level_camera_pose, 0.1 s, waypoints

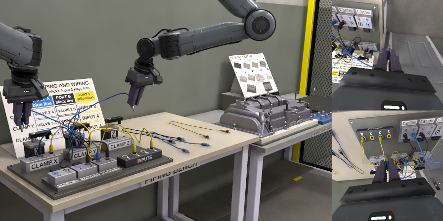R -110 283 1366, -27 94 22, -63 0 -77, 12. L -404 283 1077, -22 93 28, -78 0 -62, 12. Base. Camera 537, 1 22 97, 100 -2 0
R473571592473594522437500423012 L399571519478593528422500438012 B500500500

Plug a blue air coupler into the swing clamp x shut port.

R473571592472594522438500422000 L399571519478594528422500438000 B496528496
